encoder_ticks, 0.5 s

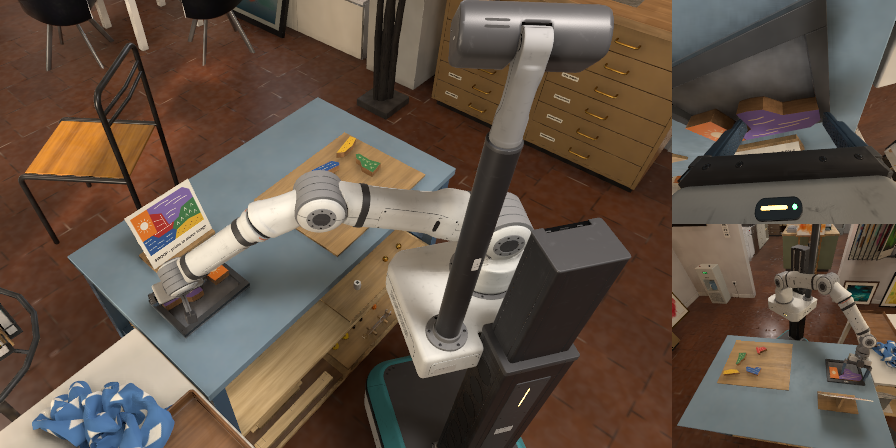R joints -83 68 60 -41 44 91, 259 733 35, 48 17 -86, -34 94 0, 110. Torso joints 545. Base. Camera -584 514 1138, 65 -15 -74, -23 -97 0
1109,2826,2730,1583,2550,3084,110,545,0,0,2048

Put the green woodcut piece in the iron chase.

1120,2773,2792,1586,2529,3065,110,545,0,0,2048
